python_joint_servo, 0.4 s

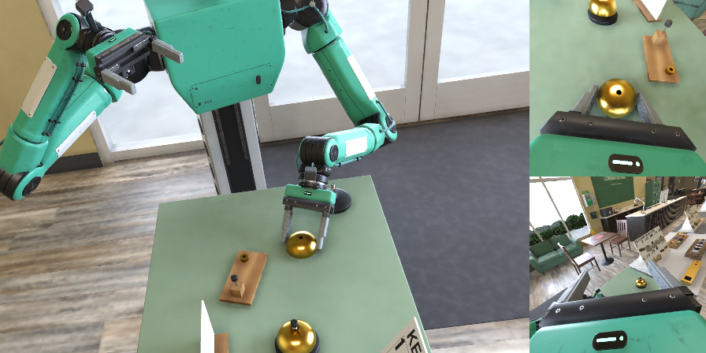R joints 62 53 -13 140 -113 76 38, 481 -222 454, 82 54 -17, 55 -84 -3, 110. L joints 28 19 -42 113 -154 69 12, 594 -11 15, 58 -49 -65, -65 -76 0, 72. Torso joints 580. Camera 1374 -256 878, -76 18 -63, 32 94 -12
right.servo_j([1.078, 0.924, -0.225, 2.446, -1.967, 1.329, 0.665])
right.gripper.move(0.110)
left.servo_j([0.485, 0.324, -0.730, 1.971, -2.690, 1.208, 0.218])
left.gripper.move(0.072)
torso.move(0.580)

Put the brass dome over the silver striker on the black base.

right.servo_j([1.081, 0.923, -0.226, 2.447, -1.967, 1.331, 0.667])
left.servo_j([0.503, 0.342, -0.702, 2.053, -2.673, 1.295, 0.253])
left.gripper.move(0.063)
